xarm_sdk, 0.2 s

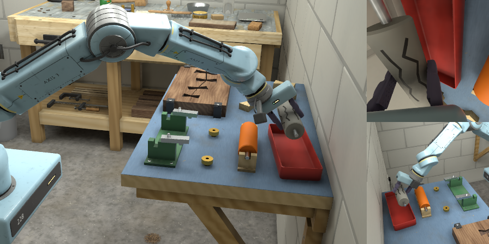R 791 213 92, 64 7 -77, -76 -7 -64, 47. Camera 683 -867 571, -12 90 -42, 99 15 3
arm.set_servo_cartesian([791.3, 212.5, 92.1, -140.1, 0.5, -84.7])
arm.set_gripper_position(556)

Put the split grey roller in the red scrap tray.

arm.set_servo_cartesian([810.2, 213.0, 89.6, -140.0, 0.6, -84.2])
arm.set_gripper_position(446)
